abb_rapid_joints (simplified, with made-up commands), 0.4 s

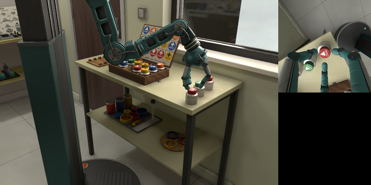R joints -1 7 110 -13 -79 -162, 470 -15 79, 0 0 -100, -95 32 0, 47, tips 0 -32 152, 28 16 153, -27 16 153. Torso joints 685. Base. Camera 233 -998 498, 1 91 -42, 100 -2 -1
MoveAbsJ [-1.3,6.8,110.5,-12.7,-79.4,-162.3], v10, fine, tool0;
g_MoveTo 46.9;
Set_thumb [0.0,-31.5,152.1];
Set_index [27.8,16.1,152.7];
Set_middle [-27.4,15.8,152.7];
Set_torso [685.5];
Set_base [0.0,0.0,0.0];

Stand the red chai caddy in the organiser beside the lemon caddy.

MoveAbsJ [-1.5,6.3,109.7,-12.9,-78.1,-161.9], v10, fine, tool0;
g_MoveTo 44.7;
Set_thumb [0.0,-29.6,152.6];
Set_index [25.4,14.6,152.7];
Set_middle [-25.0,14.2,152.7];
